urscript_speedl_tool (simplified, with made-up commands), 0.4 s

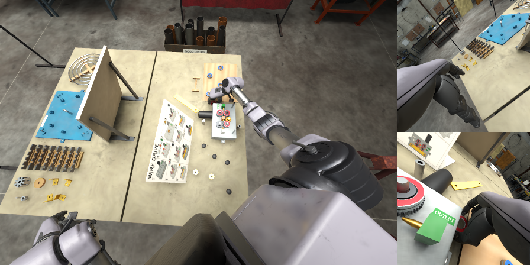R 107 827 500, 0 100 0, -99 0 13, 23, tips 15 20 125, 23 73 126, 5 43 74, -11 40 66, -27 38 59. L -441 554 -147, 0 100 0, 99 0 -17, 96, tips 15 12 123, 26 -105 124, 5 -106 125, -16 -106 122, -40 -102 103. Base. Camera 842, 0 95 32, 100 0 0

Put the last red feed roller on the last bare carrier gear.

right: speedl(in_tool([0.000, 0.000, 0.000, 0.00, 0.00, 0.00]), a=5)
right: rq_move(239)
right: set_thumb([0.001, 0.020, -0.005])
right: set_index([-0.003, -0.022, -0.006])
right: set_middle([0.000, 0.000, -0.007])
right: set_ring([0.001, 0.000, -0.004])
right: set_little([0.001, 0.000, -0.004])
left: speedl(in_tool([0.000, 0.000, 0.000, 0.00, 0.00, 0.00]), a=5)
left: rq_move(0)
left: set_thumb([0.000, 0.000, 0.000])
left: set_index([0.000, 0.000, 0.000])
left: set_middle([0.000, 0.000, 0.000])
left: set_ring([0.000, 0.000, 0.000])
left: set_little([0.000, 0.000, 0.000])
set_base([0.000, 0.000, 0.000])
